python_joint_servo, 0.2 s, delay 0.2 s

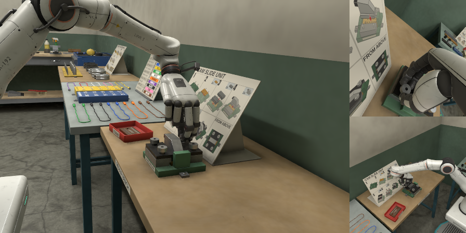R joints -31 38 71 -67 109 88, 649 209 82, 0 1 -100, 7 -100 -1, 17, tips 20 47 176, 34 84 177, 9 86 177, -15 61 79, -31 59 72. Torso joints 457. Base. Camera 316 -655 389, 32 91 -26, 95 -31 4
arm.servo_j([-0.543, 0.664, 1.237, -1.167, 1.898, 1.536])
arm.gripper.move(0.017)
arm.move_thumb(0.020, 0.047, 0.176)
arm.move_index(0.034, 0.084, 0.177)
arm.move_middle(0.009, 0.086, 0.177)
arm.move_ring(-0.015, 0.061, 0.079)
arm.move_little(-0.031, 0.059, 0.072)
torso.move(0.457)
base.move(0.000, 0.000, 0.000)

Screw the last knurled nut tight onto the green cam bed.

arm.servo_j([-0.494, 0.881, 0.876, -1.319, 2.433, 1.527])
arm.gripper.move(0.002)
arm.move_thumb(0.022, 0.064, 0.171)
arm.move_index(0.033, 0.077, 0.175)
arm.move_middle(0.009, 0.079, 0.174)
